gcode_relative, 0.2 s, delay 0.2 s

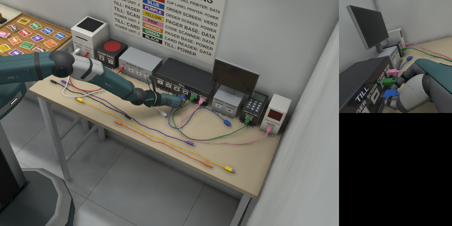R 638 603 892, 8 86 -51, 100 -8 3, 7, tips 15 31 125, 15 62 126, 7 45 66. Base. Camera 1056 -468 2039, -27 62 -74, 88 47 6

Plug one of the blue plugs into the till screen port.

G91 G1 X0.4 Y6.9 Z0.1 A0.1 B-0.2 C0.1 S0.0
